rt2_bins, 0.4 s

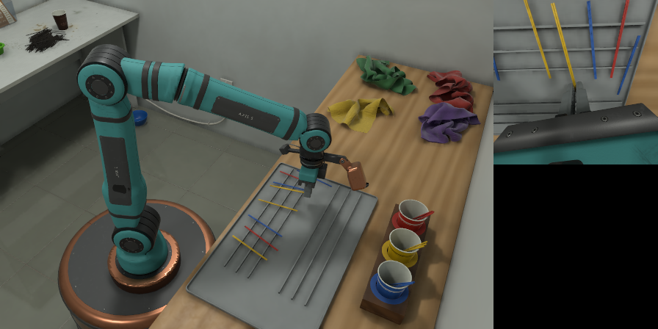R 429 422 51, 1 1 -100, -57 82 0, 5. Camera 1030 -277 977, -59 46 -67, 61 79 0

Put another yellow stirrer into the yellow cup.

0 171 135 171 156 84 108 240
